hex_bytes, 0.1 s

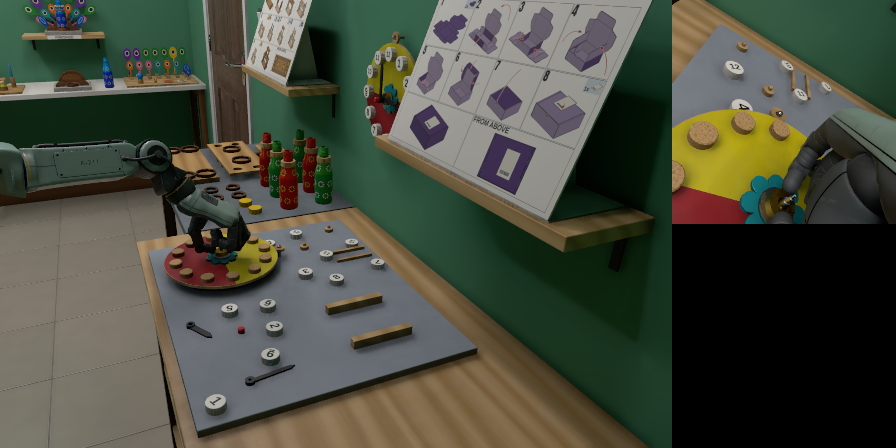R -245 560 1056, 0 100 1, 99 0 11, 10, tips 21 35 128, 24 76 131, 8 53 84, -13 50 74. Base. Camera 610, 1 42 91, 100 -2 0

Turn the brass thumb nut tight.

8008008007F87FF962F2A800800800800800800800800800800800800800800800
